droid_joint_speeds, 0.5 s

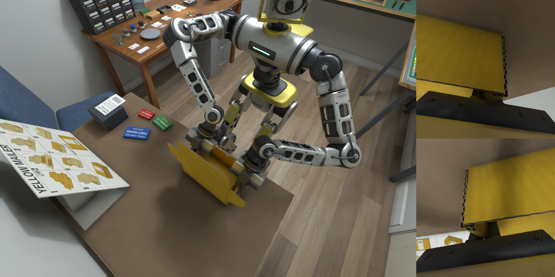R joints 105 -2 -129 91 -119 55 -75, 521 30 33, 62 1 -78, -9 99 -6, 10. L joints 32 47 -42 116 28 -80 52, 500 239 24, 60 4 -80, -8 100 0, 9. Torso joints 352. Base. Camera 724 315 691, -41 -39 -83, -70 72 1

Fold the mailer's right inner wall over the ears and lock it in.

[-0.16, 0.03, 0.05, -0.06, -0.14, 0.06, -0.01, 0.82, 0.00, 0.00, 0.00, -0.01, 0.00, 0.00, 0.00, 1.00, 0.001, 0.000, 0.000, 0.000]
